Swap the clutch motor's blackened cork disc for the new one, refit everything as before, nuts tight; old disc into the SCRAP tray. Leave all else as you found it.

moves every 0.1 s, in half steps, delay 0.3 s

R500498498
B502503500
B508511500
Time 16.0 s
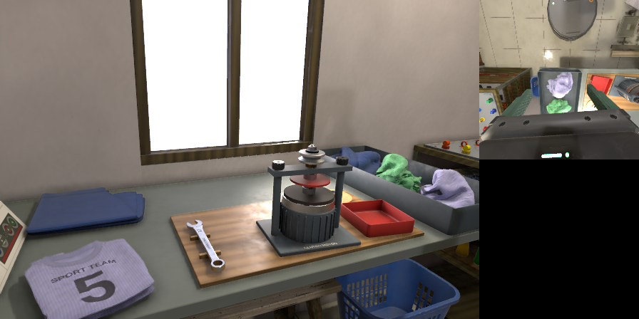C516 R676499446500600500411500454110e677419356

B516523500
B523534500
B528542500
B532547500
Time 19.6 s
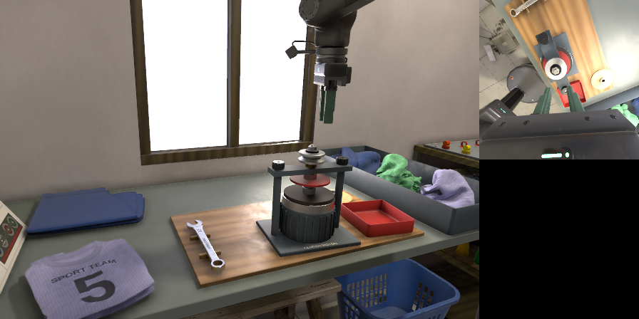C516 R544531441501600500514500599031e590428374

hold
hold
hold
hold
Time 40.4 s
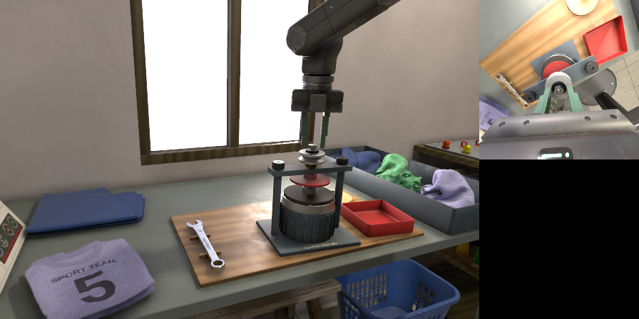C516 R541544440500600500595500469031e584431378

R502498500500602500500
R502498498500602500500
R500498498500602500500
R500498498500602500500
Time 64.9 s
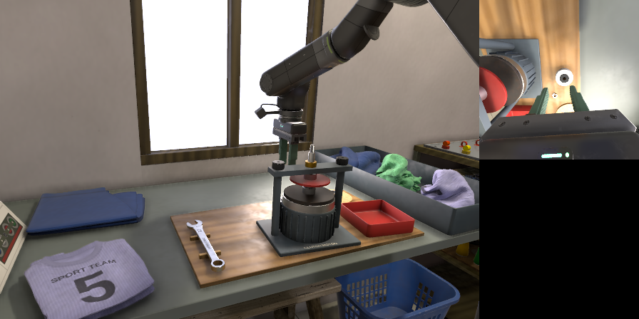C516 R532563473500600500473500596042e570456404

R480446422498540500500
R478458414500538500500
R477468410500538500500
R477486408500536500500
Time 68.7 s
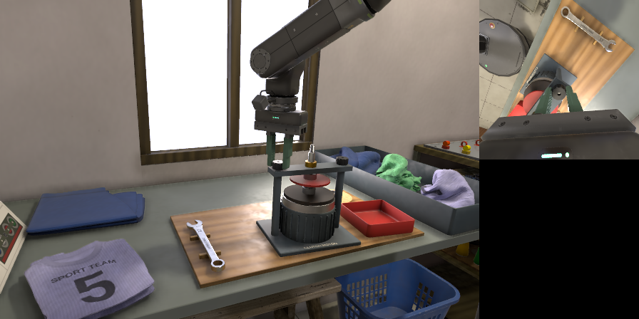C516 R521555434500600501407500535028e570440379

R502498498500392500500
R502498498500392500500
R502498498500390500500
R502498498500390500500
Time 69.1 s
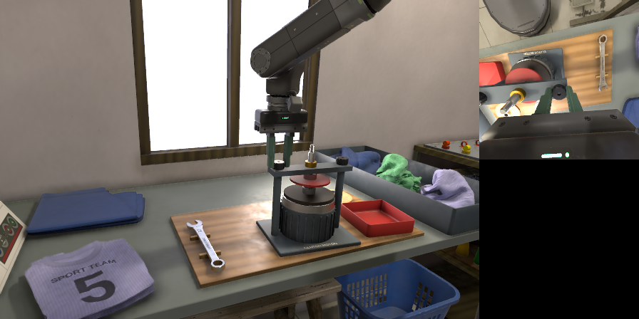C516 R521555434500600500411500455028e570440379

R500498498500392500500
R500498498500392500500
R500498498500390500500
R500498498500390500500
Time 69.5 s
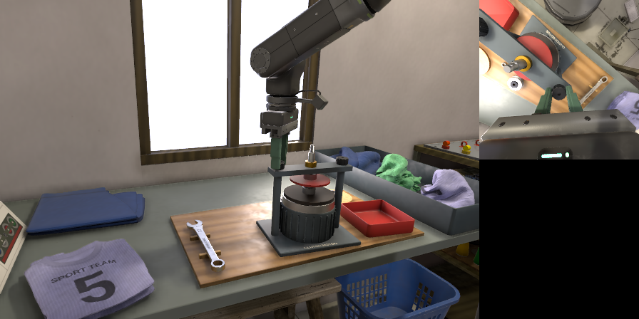C516 R521555434500600500472500404028e570440379

R502498498500392500500
R502498498500392500500
R502498498500390500500
R502498498500390500500
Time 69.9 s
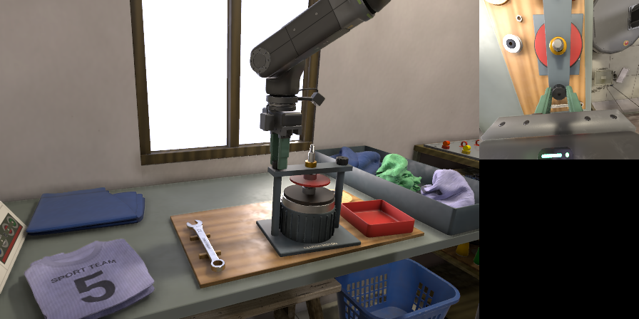C516 R521555434500600500552500415028e570440380

R502498498500392500500
R502498498500392500500
R502498498500390500500
R502498498500394500500
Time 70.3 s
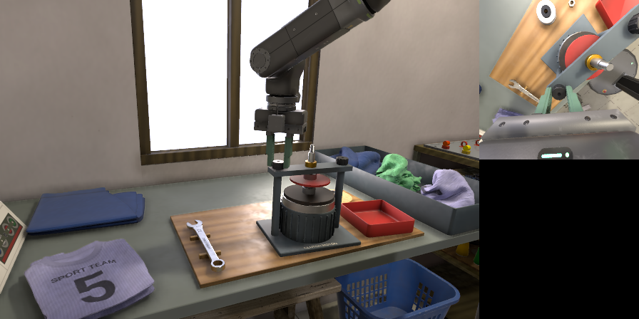C516 R521555434500600500596500471028e570440380

R502498498500408500500
R502498498500426500500
R502498498500458500500
R502498498500486500500
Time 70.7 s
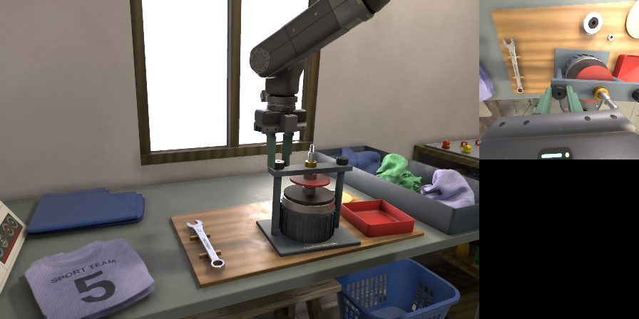C516 R521555434500600500584500555028e570440380

hold
hold
R502498498500502500514
R502498498500506500500
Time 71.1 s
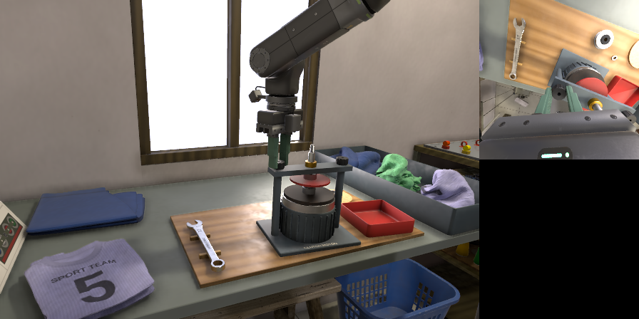C516 R521555434500600500572500570028e570440379

R502498498500516500500
R502498498500534500500
R502498500500564500500
R502498500500592500500
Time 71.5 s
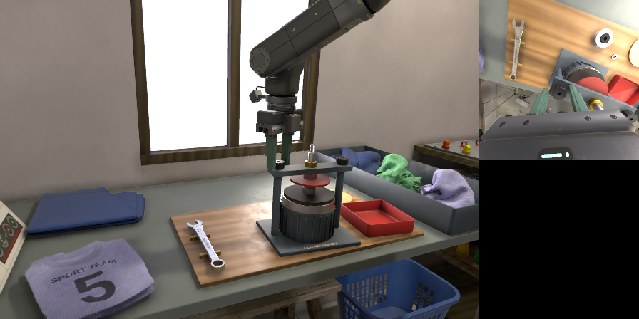C516 R521555434500600500574500567042e570440379

R502498500500606500500
R502498498500608500500
R502498498500608500500
R502498498502608500500
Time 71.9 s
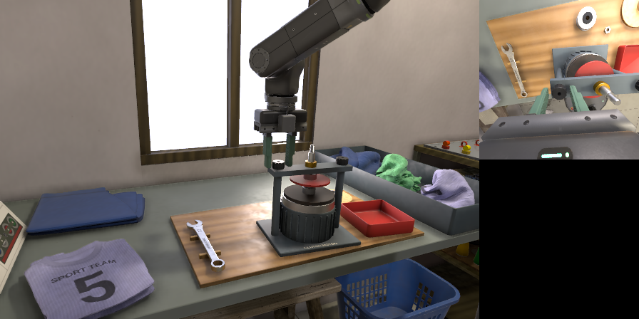C516 R521555434500600500600500508042e570440380

R502498500502608500500
R502498500500608500500
R502498500500608500500
R502500498500608500500
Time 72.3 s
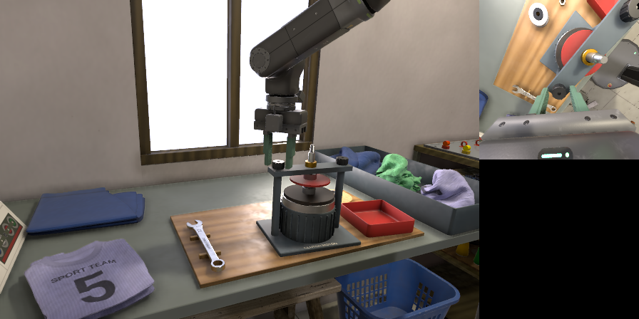C516 R521555434500600500574500433042e570440379

R502498498500608500500
R502498498500610500500
R502498498500610500500
R502498498500608500500
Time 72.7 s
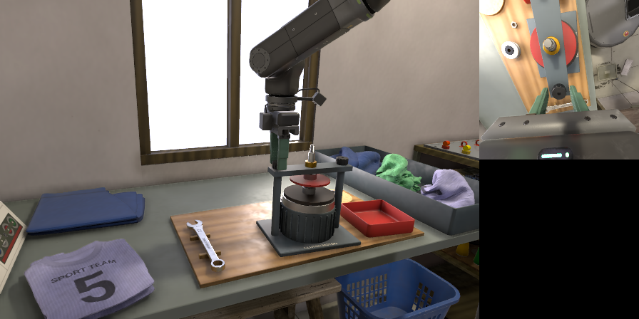C516 R521555434500600500501500400042e570440379

R504498500500608502500
R504498500500608502500
R502498498500608500500
R502500498500608500500
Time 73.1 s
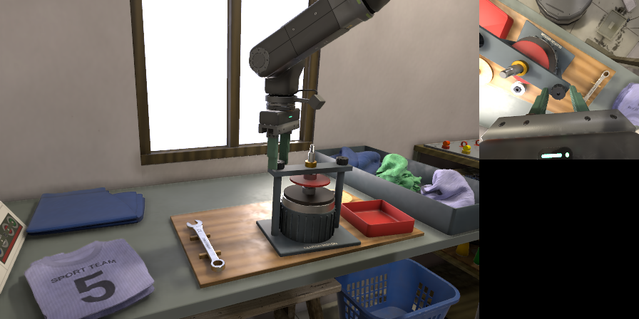C516 R521555434500600500427500432042e570440379

R502500498500608500500
R502498500500608500500
R502498500500608500500
R502498498500608500500
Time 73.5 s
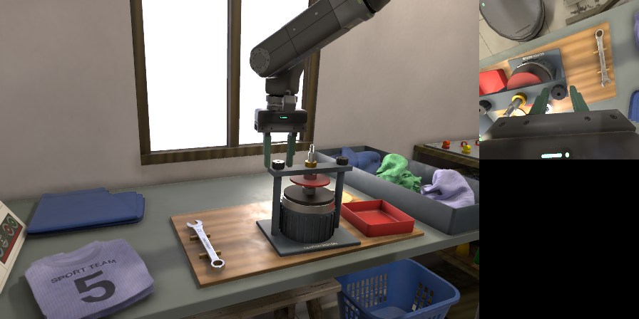C516 R521555434500600500400500497042e570440379

R502498498500608500500
R502498498500608500500
R502498500500608500500
R502498500502608500500
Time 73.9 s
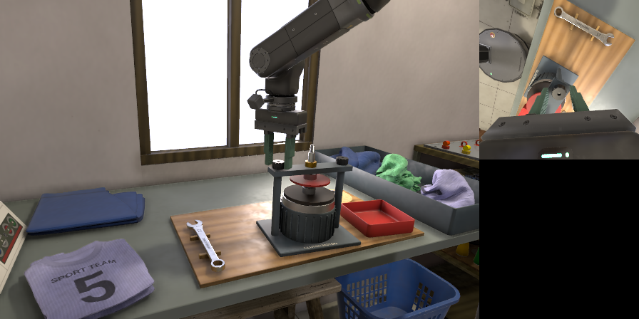C516 R521555434500600500437500578042e570440379

R502498500502608500500
R502498498500600500460
R502498498500564500460
R502498498500524500460
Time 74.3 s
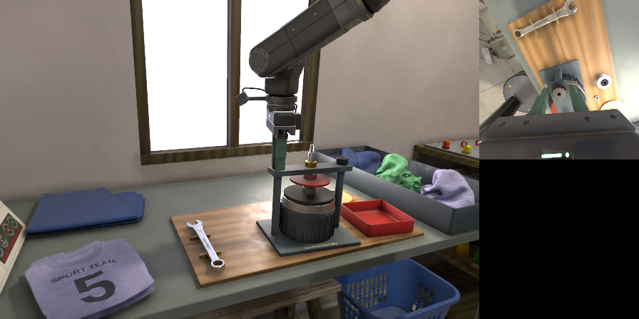C516 R521555434501600500514500599042e570440379

R502498498500502502500
R502498500500490502467
R502498498500466500500
R502498498500440500500
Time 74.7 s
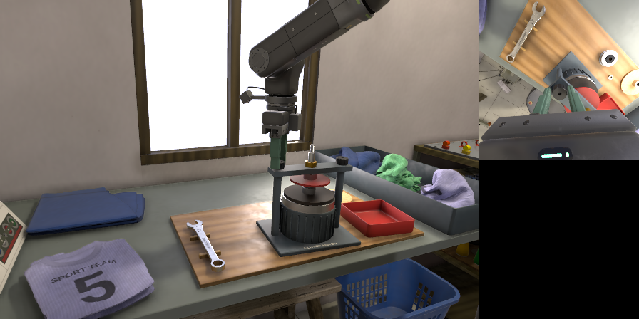C516 R521555434500600500542500591028e570440379

R502498498500416502500
R502498498500398500500
R502498498500392500500
R502498498500392500500
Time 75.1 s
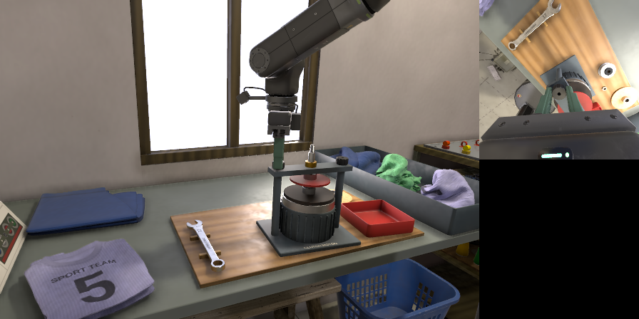C516 R521555434500600500501500600028e570440379

R502496498500392500500
R502496498500392500500
R502496498500392500500
R502496498500392500500
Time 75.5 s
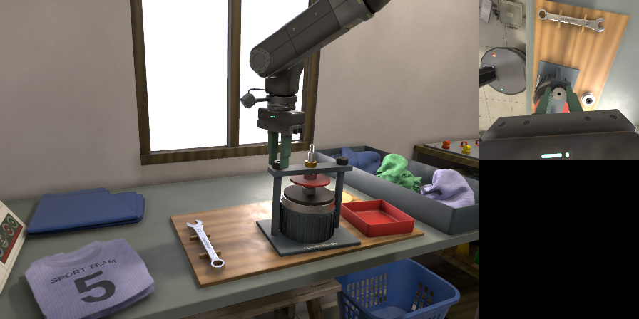C516 R521555434500600500427500569028e570440379

R502496498498390500500
R502496498498390500500
R502496498500392500500
R502496498500392500500
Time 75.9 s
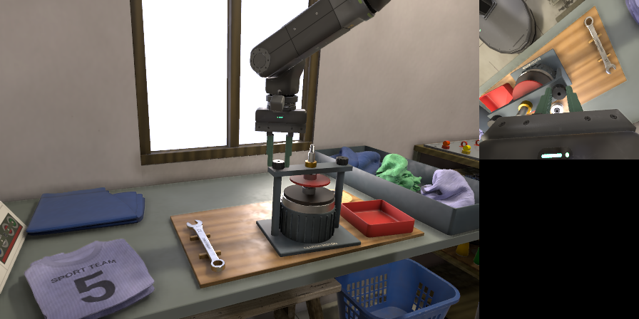C516 R521555434500600501400500504028e570439379

R502496498500392500500
R502494498500392500500
R502494498500392498500
R502494498500392498500
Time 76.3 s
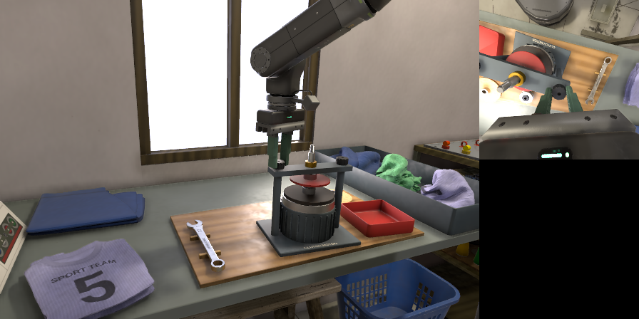C516 R521555434499600500437500422028e570439379

R502494498500390500500
R502494498500390500500
R502494498500392500500
R502494498500392500500
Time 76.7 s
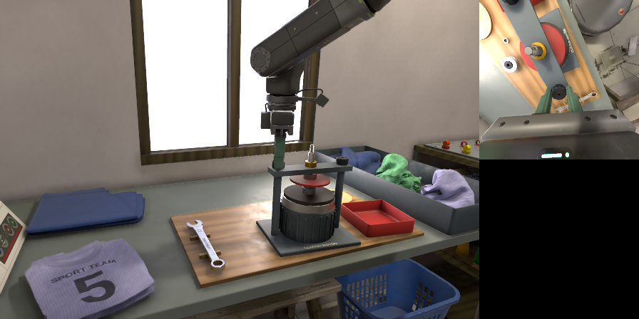C516 R521555434500600500514500401028e570439379

R502494498500392500500
R502492498500392500500
R502492498500392500500
R502492498500390500500
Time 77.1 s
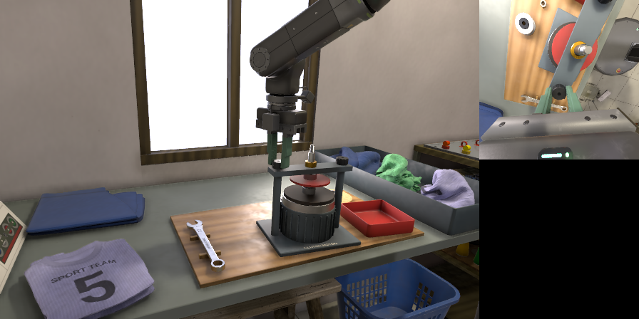C516 R521555434500600499582500443028e570440379

R502492498500390500500
R502492498500394500500
R502492498500408500500
R502492498500428500500
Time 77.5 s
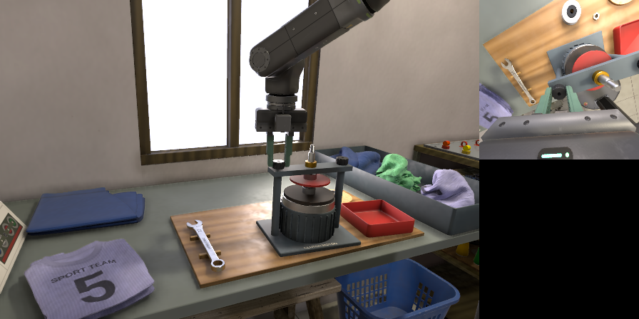C516 R521555434500600500597500522028e570440379

R502492498500458500500
hold
hold
hold
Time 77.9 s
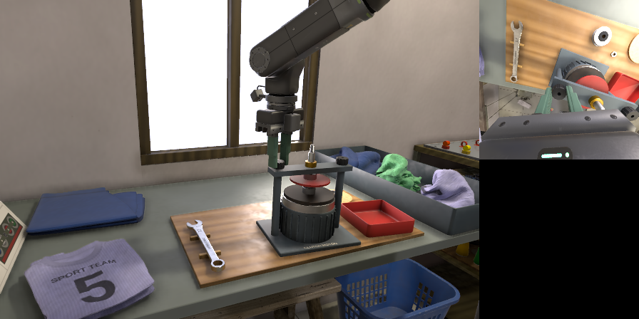C516 R521555434501600500572500569028e570440379

R502494498500502500514
R502496498500506500500
R502498498500518500500
R502498498500534500500
R502498498500564500500
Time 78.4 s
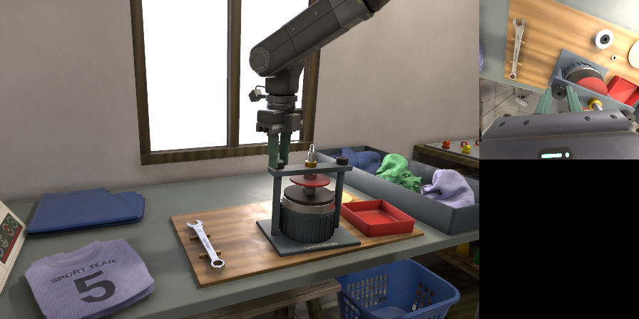C516 R521555434501600500572500569028e570440379

R502500498500592500500
R502500500500606500500
R502500500500608500500
R502498498500608500500
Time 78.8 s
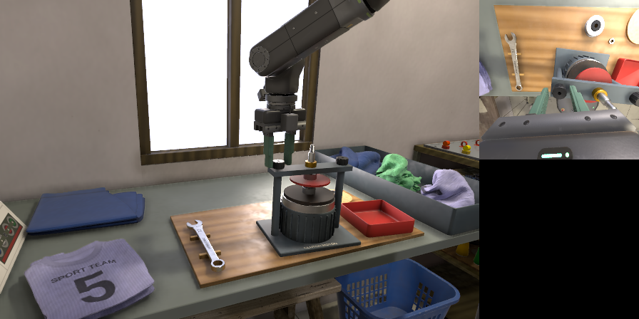C516 R521555434500600500596500528042e570440379

R502498498500608500500
R502498498502608500500
R504498500502608500500
R502498500500608500500
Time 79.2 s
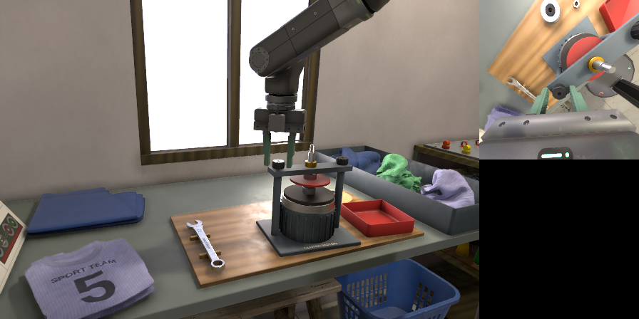C516 R521555434500600499591500458042e570440379

R502498498500608500500
R502500498500608500500
R502498498500608502500
R504498500500610500500
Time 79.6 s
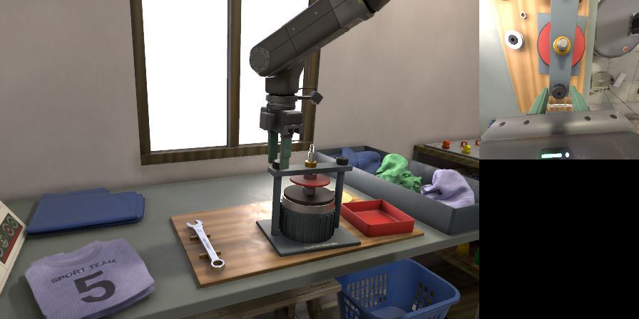C516 R521555434500600500521500402042e570440379

R504498500500608500500
R502498498500608500500
R502498498500608500500
R502498498500608500500
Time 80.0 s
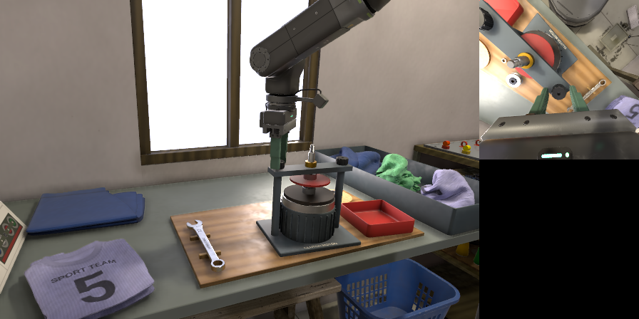C516 R521555434500600500443500418042e570440379

R502498500500608500500
R502498500500608500500
R502498498500608500500
R502498498502608502500
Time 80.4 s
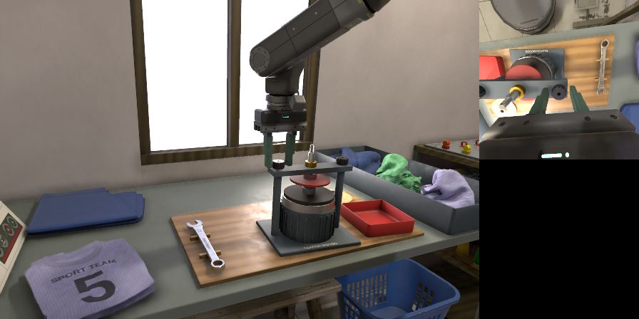C516 R521555434500600500401500486042e570440379

R502498498502608500500
R502498498500608500500
R502500500500608500500
R502498500500608500500
